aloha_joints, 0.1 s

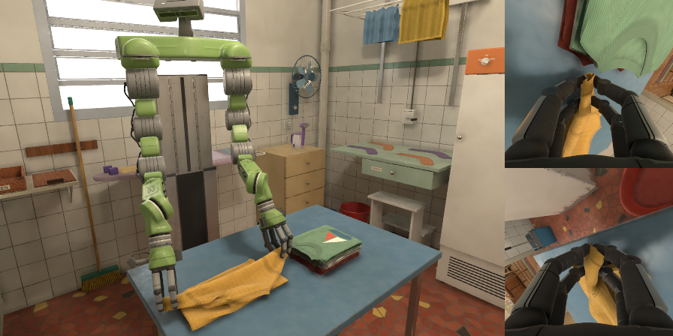R joints 11 5 19 66 20 -69 -156, 616 -298 42, 49 -9 -87, -83 26 -50, 0, tips 19 -3 147, 18 12 148, -18 11 147, -18 -5 147. L joints -17 -11 34 65 5 -73 -117, 562 107 43, 49 9 -87, 80 34 49, 0, tips 19 8 147, 18 -7 148, -18 -8 148, -18 8 148. Torso joints 825. Base. Camera 1343 -435 599, -84 47 -26, 49 87 -2
[-0.303, -0.187, 0.596, 1.135, 0.091, -1.274, -2.045, 0.00, 0.019, 0.008, 0.147, 0.018, -0.007, 0.148, -0.018, -0.008, 0.148, -0.018, 0.008, 0.148, 0.190, 0.081, 0.325, 1.145, 0.342, -1.204, -2.719, 0.00, 0.019, -0.003, 0.147, 0.018, 0.012, 0.148, -0.018, 0.011, 0.147, -0.018, -0.005, 0.147, 0.825, 0.000, 0.000, 0.000]

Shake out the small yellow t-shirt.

[-0.303, -0.203, 0.621, 1.167, 0.115, -1.325, -2.040, 0.00, 0.018, -0.025, 0.126, 0.018, 0.037, 0.113, -0.018, 0.037, 0.113, -0.018, -0.039, 0.112, 0.191, 0.068, 0.343, 1.189, 0.363, -1.264, -2.699, 0.00, 0.018, 0.029, 0.125, 0.018, -0.034, 0.115, -0.018, -0.032, 0.115, -0.018, 0.037, 0.113, 0.812, 0.000, 0.000, 0.000]
